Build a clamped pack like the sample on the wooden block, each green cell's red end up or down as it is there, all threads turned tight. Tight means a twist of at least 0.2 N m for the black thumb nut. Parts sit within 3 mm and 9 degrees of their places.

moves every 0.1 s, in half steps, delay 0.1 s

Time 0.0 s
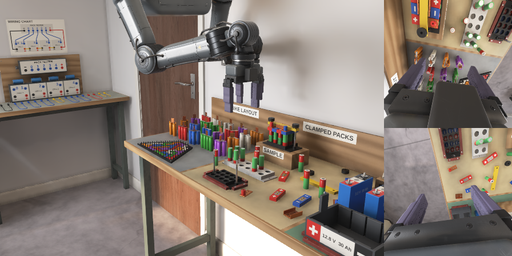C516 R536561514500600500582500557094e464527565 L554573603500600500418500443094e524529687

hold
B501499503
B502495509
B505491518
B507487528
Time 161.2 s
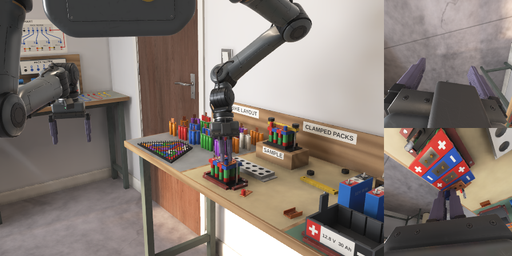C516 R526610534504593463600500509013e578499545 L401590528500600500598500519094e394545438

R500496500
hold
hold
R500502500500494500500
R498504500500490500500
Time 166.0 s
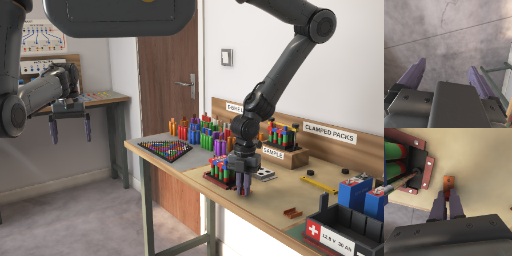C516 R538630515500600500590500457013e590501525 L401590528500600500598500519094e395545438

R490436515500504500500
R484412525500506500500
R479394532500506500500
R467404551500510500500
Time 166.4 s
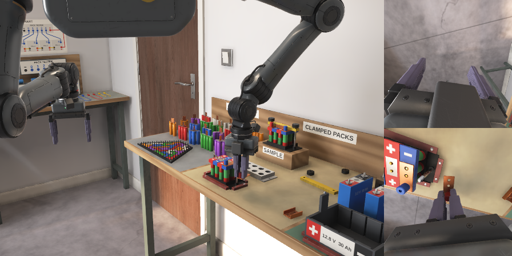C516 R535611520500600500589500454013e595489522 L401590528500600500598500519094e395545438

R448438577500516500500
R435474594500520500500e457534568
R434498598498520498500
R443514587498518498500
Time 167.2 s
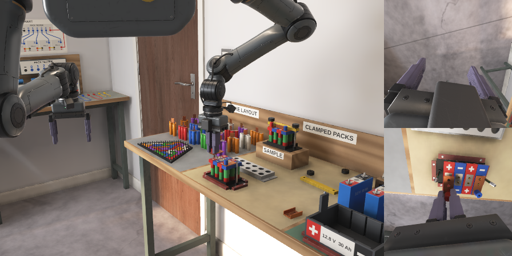C516 R515609549500600500577500436013e580500542 L401589528500600500598500519094e394545438

hold
hold
R500500502
hold
R500502500
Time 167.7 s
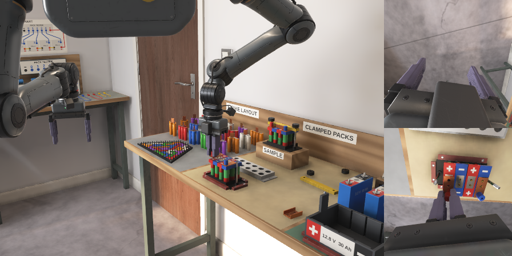C516 R516610549500600500576500436013e580501542 L401590528500600500598500519094e395545438

R500506500500502500500
R500508500500504500500
R500506500
R500506500
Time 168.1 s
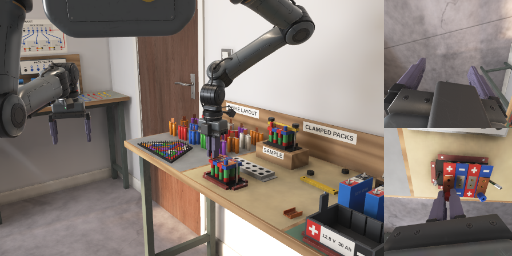C516 R515611549500600500575500434013e579502541 L401590528500600500598500519094e395545438

R500508500
R500506500
hold
hold
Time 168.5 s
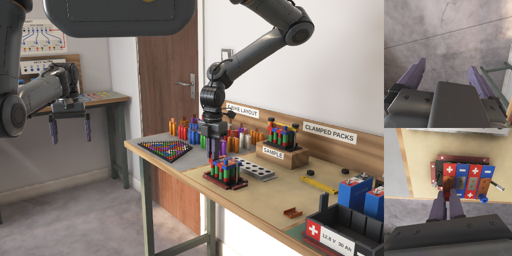C516 R515613549500600500575500434013e579502541 L401590528500600500598500519094e395545438

R500500500500500500510
R500500500500500500507
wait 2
R500492500
R500474500
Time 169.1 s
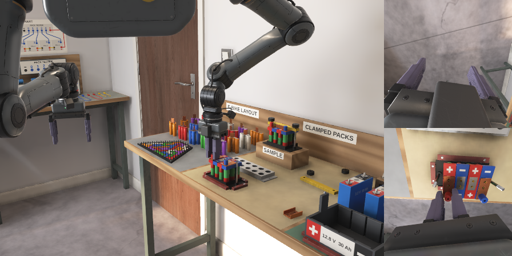C516 R515612549500600500575500434020e579502541 L401590528500600500598500519094e395545438

R509462491500502500524
R527456470500504500500
R545462446500508500500
R562476426500510500500
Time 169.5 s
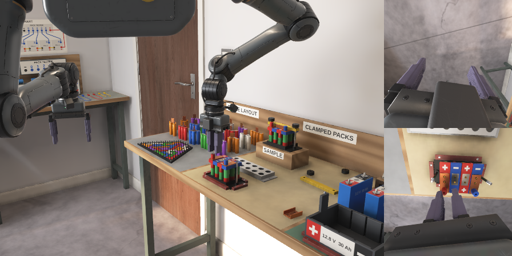C516 R519604544500600500574500432020e586495536 L401589528500600500598500519094e395545438

R571488412500512500500
R575494407500512500500
R575506409500512500500
R573522411500512500500
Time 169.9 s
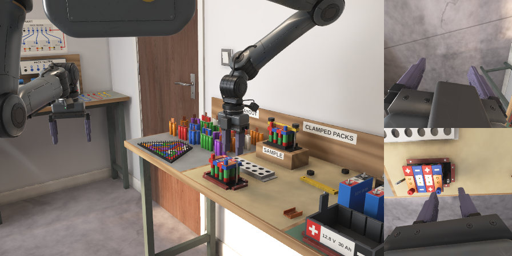C516 R535601525500600500567500426044e597483519 L401590528500600500598500519094e395545438

R571534412500512502500
R569538414500512502500
R570542416502512500500
R570546418502512500500
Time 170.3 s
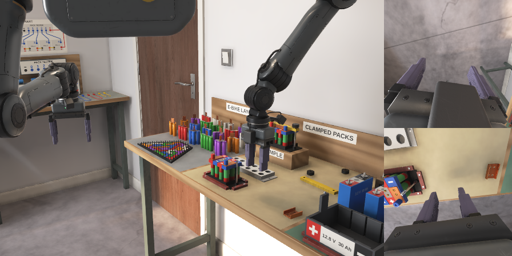C516 R551609505500600499560500420044e600478512 L401590528500600500598500519094e395545438

R566546420500512500500
R559546427500512500500
R548546440502510500500e490544503
R537544453500506500500
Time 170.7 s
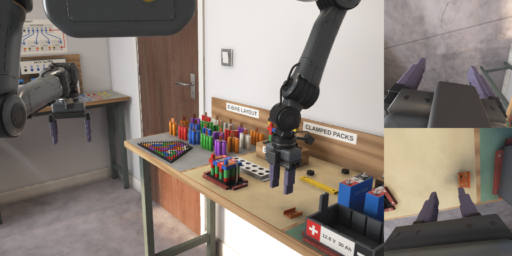C516 R566620488500600500553500415044e599485512 L401589528500600500598500519094e395545438

R523534472500504500500
hold
R502502496
hold
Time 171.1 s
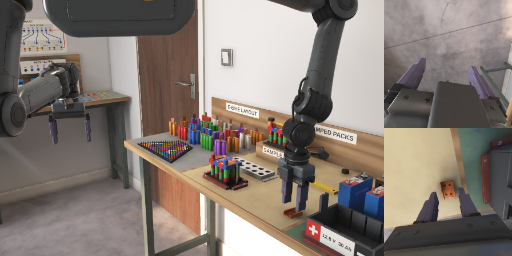C516 R570625483500600500551500414044e597490512 L401590527500600500598500519094e394545438

hold
R500514500500502500500
R500526500
R498530500500502500500
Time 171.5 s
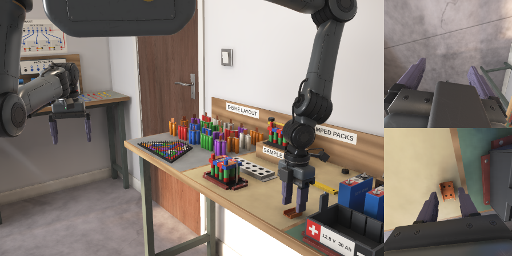C516 R570628483500600500550500413044e597493512 L401590528500600500598500519094e394545438

R498526500500502500476
R500514500
hold
hold
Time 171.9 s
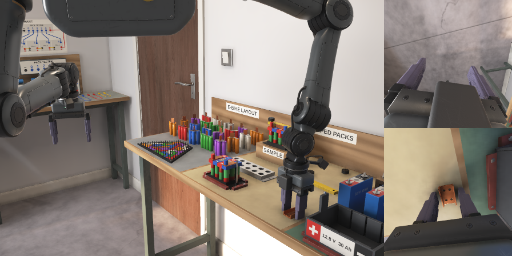C516 R570632483500600500549500413043e595496512 L401589528500600500598500519094e394545438

R500500500
hold
hold
R500490500
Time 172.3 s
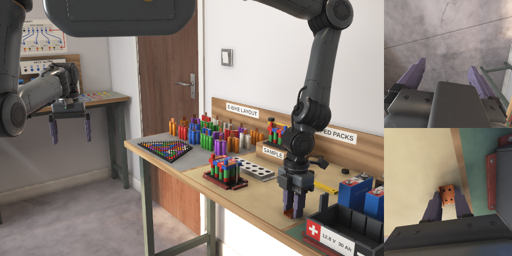C516 R570632483500600500549500413029e595496512 L401590528500600500598500519094e394545438

R498480504500502500500
R483468527500516500500
R465460551500534500500
R451454572500548500500
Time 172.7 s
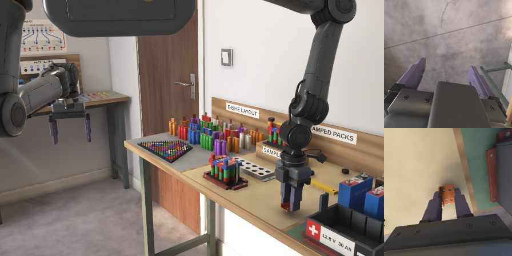C516 R566625488500600500537500407029e598489513 L401590528500600500598500519094e395545438

R442448583500556500500
R437446590500560500500
R437448590500560500500
R437450590498562500500
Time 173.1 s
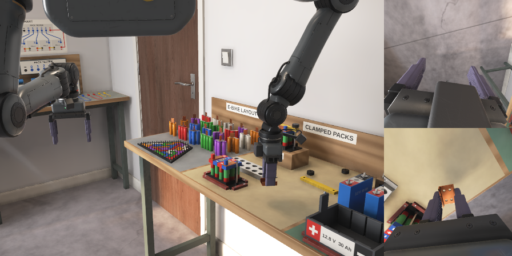C516 R552613508500600501493501400029e599481514 L401590528500600500598500519094e394545438

R437450590498562500500
R437460594500564500500
R435474594500566500500
R435490592500564500500e468548561
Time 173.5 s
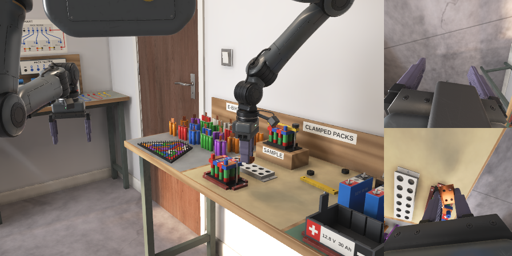C516 R538604529500600500447500415029e596484521 L401590527500600500598500519094e394545438

R439502585498558500500
R451514570498548500500
R465524549500536500500
R482528524500520500500
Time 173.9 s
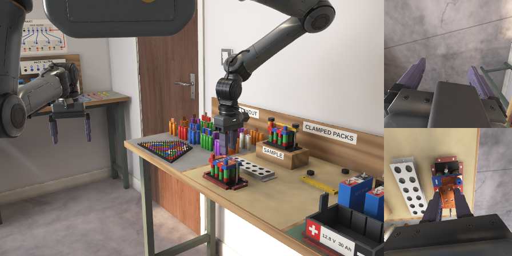C516 R527607545500600500420500440029e588494533 L401589528500600500598500519094e394546438

R495526506
R502516498
hold
hold
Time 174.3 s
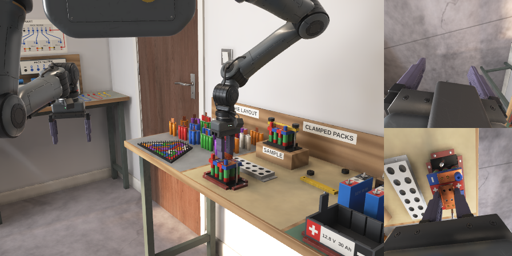C516 R526611545500600500418500443029e587497533 L401590528500600500598500519094e394545438

R500504500
R500510500
R500510500
R500506500
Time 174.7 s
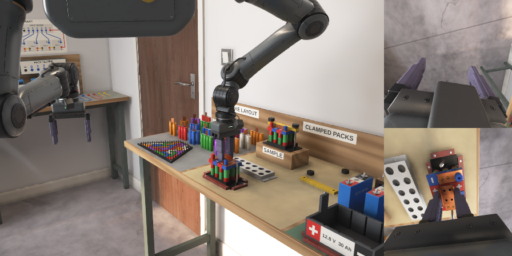C516 R526612545500600500418500442029e587498534 L401590528500600500598500519094e395546438

R500506500
R500508500
hold
hold
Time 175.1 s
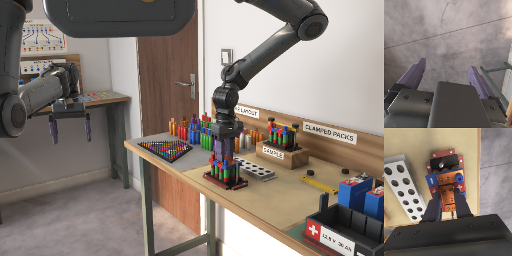C516 R526613545500600500418500442029e586498534 L401590528500600500598500519094e395545438

R500504498500500500510
R500504498500500500507
hold
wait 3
R500496502
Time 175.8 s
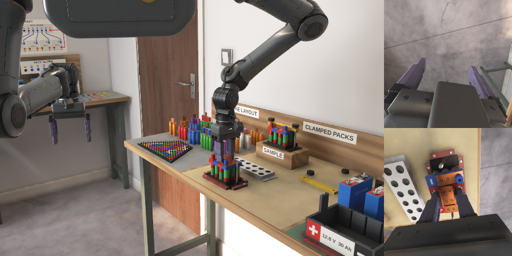C516 R526614545500600500418500442036e586498534 L401590527500600500598500519094e395546438

R500484502
R506472501
R527460495
R554454487500502500500
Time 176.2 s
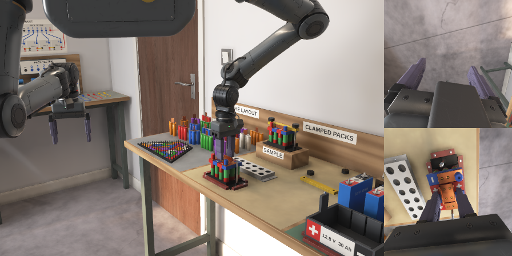C516 R527609545500600500418500442036e589494532 L401589528500600500598500519094e395546438

R588470482
R611496479500502500500
R619518475500504500500
R619530477
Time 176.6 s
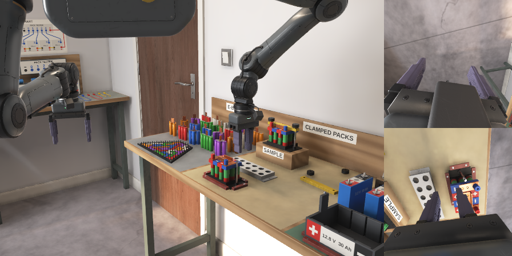C516 R548605541500600500417500444036e598480519 L401590528500600500598500519094e395546438

R619536477500502500500
R619538477500504500500
R617538477
R615538477500502500500
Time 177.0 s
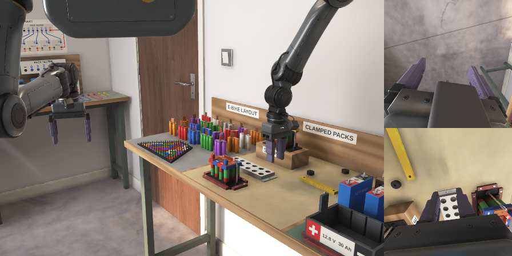C516 R574613536500600500416500446036e600475514 L401590527500600500598500519094e395545438

R611540479500504500500
R600540482
R580540484
R557536488
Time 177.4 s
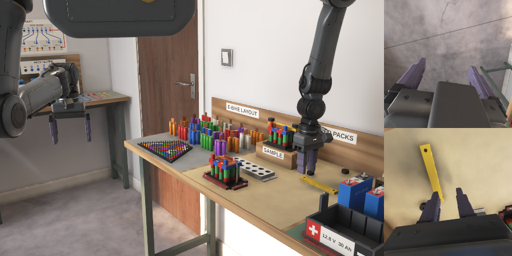C516 R598622531500600500415499447036e599480515 L401590528500600500598500519094e395545438

R529522495
R508506499500502498500
R500500500
hold
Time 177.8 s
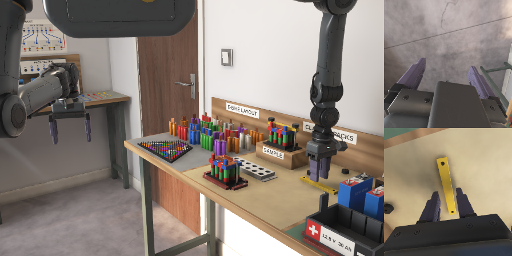C516 R603626530500600500415500448036e599482515 L401589528500600500598500519094e395545438

R500502500
R498514500
R498524500
R498522500e493520511
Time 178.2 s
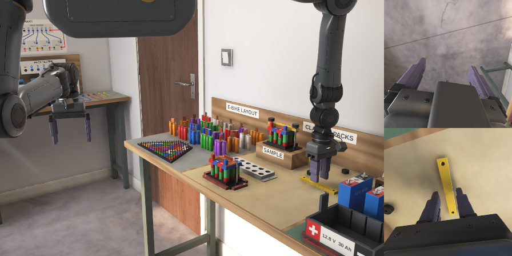C516 R603628530500600500414500448036e598485516 L401590528500600500598500519094e395546438

R500516500500500500474e493514511
hold
hold
hold
